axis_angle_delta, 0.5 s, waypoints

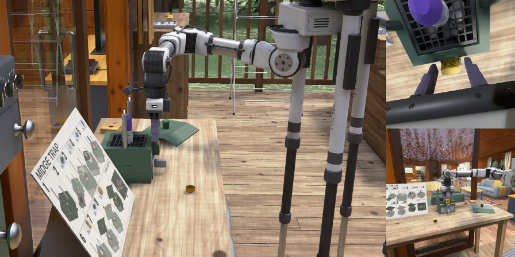R 715 122 929, 0 0 -100, -26 -97 0, 52. Base. Camera 1023 1637 1504, -25 -91 -34, -96 27 1

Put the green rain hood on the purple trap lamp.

position: -0.6 -1.8 4.3; rotation: -0.01 0.02 -1.00 1.5
base: 0.0 0.0 0.0
